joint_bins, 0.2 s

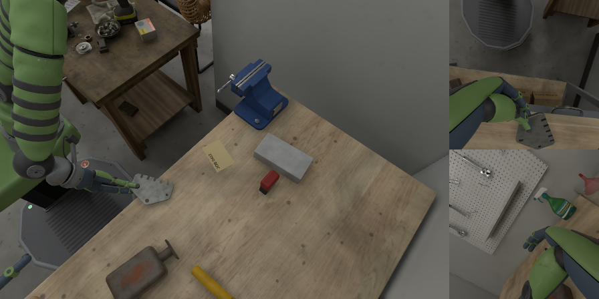R joints -11 26 2 134 -24 -58 81, 601 18 224, 31 95 -2, 95 -31 -2, 118, tips 15 -28 141, 23 110 144, 6 110 144. L joints 19 27 40 145 86 -60 139, 466 271 28, 68 61 -40, 30 27 91, 0, tips 14 -37 146, 22 -51 143, 7 -52 144. Torso joints 453. Camera 839 259 748, -32 34 -88, 73 68 0

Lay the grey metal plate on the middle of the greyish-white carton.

128 128 128 128 128 128 128 255 128 128 128 128 128 128 128 128 128 140 111 125 122 137 136 110 0 128 128 128 128 128 128 128 128 128 128
